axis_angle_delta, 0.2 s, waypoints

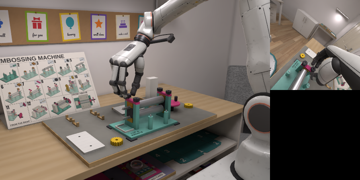R 542 93 160, 0 3 -100, -7 100 3, 26, tips 20 43 176, 33 91 178, 8 91 178, -14 60 81, -32 59 73. Base. Camera -160 634 415, 75 -61 -27, -63 -78 2

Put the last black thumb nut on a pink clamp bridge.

position: 0.0 0.4 -0.1; gripper: 4.5; thumb: 0.1 -0.9 0.1; index: 0.0 0.9 0.0; middle: 0.0 1.0 0.0; ring: 0.0 -0.2 0.7; little: 0.1 -0.2 0.6
base: 0.0 0.0 0.0
